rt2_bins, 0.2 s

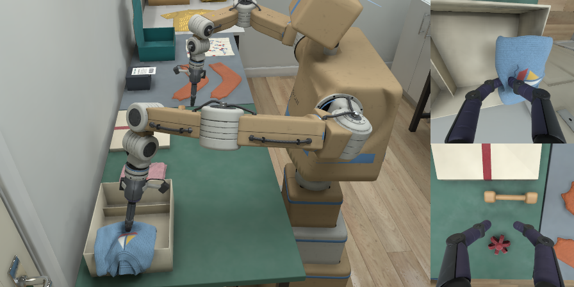R 459 -337 912, 14 3 -99, 9 -100 -1, 40, tips 0 -28 146, 0 28 147. L 561 337 925, 21 24 -95, -17 96 21, 3, tips 0 16 146, 0 -4 146. Base. Camera 287 992 1694, 5 -80 -60, -100 -5 -1

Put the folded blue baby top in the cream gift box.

0 128 128 128 128 128 128 175 128 128 128 128 128 128 129 119 120 126 127 126 255 128 128 128 128 128 128 128 128 128
